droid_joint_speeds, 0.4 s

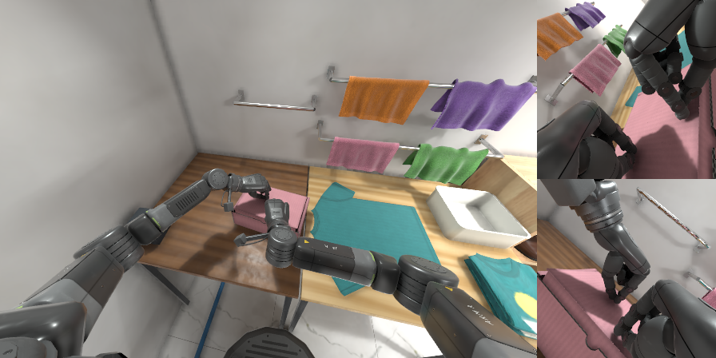R joints 50 15 -84 103 -14 -77 81, 479 62 877, 46 8 -88, 87 16 47, 0, tips 9 46 120, 21 47 124, 6 44 68, -10 42 61, -22 40 55. L joints 46 33 -51 78 91 -43 -56, 565 94 869, 27 -29 -92, -34 86 -37, 0, tips 12 -43 122, 18 -51 126, 6 -44 68, -10 -41 61, -21 -40 55. Torso joints 329. Base. Head 8 42. Camera 83 13 1426, 72 10 -68, 14 -99 0

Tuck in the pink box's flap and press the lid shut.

[-0.02, -0.01, -0.01, -0.03, -0.03, 0.03, 0.02, 1.00, 0.000, 0.000, 0.000, 0.000, -0.005, -0.001, 0.000, 0.000, 0.000, 0.000, 0.000, 0.000, 0.000, 0.000, 0.000, 0.00, 0.00, 0.00, 0.00, 0.00, 0.00, 0.00, 1.00, 0.000, 0.000, 0.000, 0.001, -0.003, 0.000, 0.000, 0.000, 0.000, 0.000, 0.000, 0.000, 0.000, 0.000, 0.000, 0.000, 0.000, 0.000, 0.000, 0.00, 0.00]
